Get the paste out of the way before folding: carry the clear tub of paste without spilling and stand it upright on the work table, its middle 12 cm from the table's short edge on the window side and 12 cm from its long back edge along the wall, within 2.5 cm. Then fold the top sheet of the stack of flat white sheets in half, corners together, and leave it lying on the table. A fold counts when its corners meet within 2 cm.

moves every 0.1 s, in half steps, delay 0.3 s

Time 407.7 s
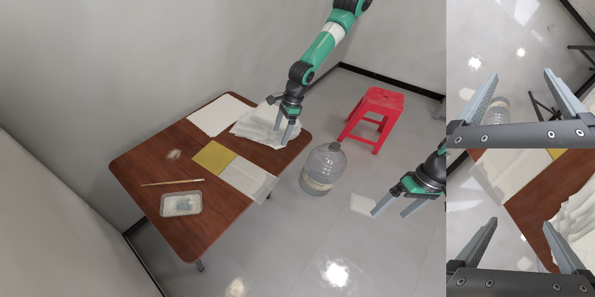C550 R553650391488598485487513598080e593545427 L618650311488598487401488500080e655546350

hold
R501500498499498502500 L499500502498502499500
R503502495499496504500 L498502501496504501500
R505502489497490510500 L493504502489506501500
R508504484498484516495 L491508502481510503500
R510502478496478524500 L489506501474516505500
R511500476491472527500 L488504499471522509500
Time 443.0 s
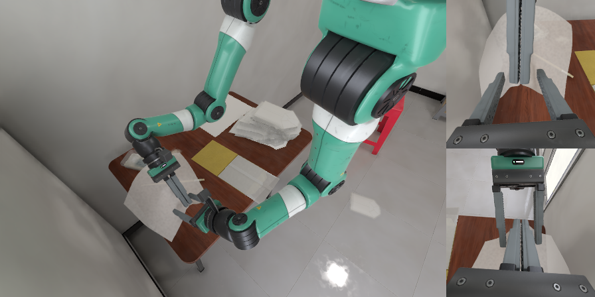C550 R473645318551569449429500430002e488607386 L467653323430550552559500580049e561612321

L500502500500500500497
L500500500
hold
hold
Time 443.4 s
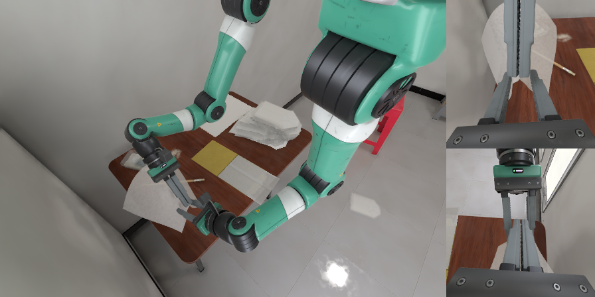C550 R473645318551569449429500430002e488607386 L467656323430550551559500580032e560612321

hold
hold
hold
hold
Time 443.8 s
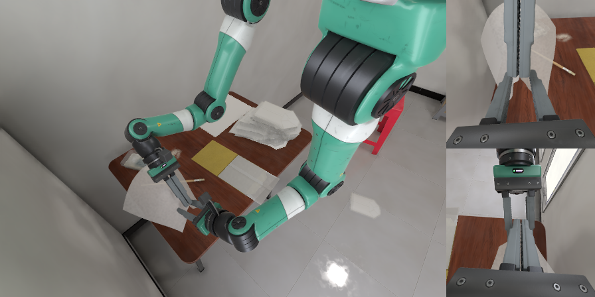C550 R473645318551569449429500430002e488607386 L467656323430550552559500580029e560612321

hold
R500500500500506500500 L502502501500502500500
R500500500500512500500 L502504501500506500500
R500500500500520500500 L501506502500512500500
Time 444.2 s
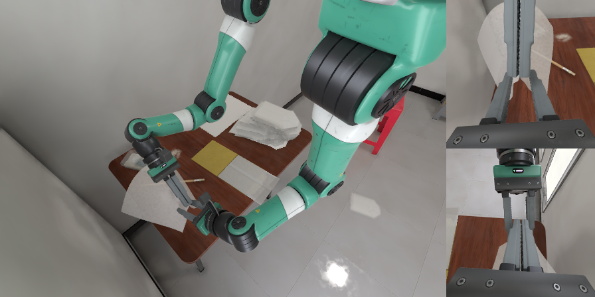C550 R473645318551569449429500430002e488607386 L467656323430550552559500580029e560612321

R499500498500526500500 L503506503500518500500
R499500498500528500500 L503506503500520500500
R499500498500528500500 L503506503500518500490
R500500500500522500500 L501506502500514500490
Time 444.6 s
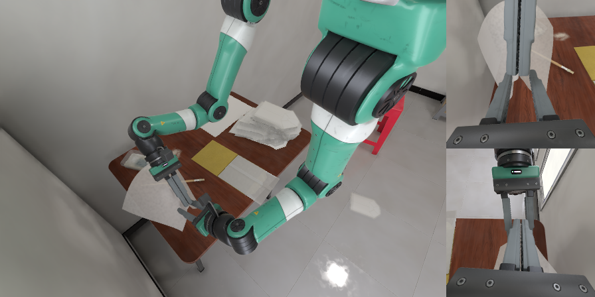C550 R473645318547570445424500435002e490608387 L467657323432550554563500578029e559612320

R500500500500514500500 L501506502500508500490
L500504500500504500491
L500502500500502500491
L500502500500502500494
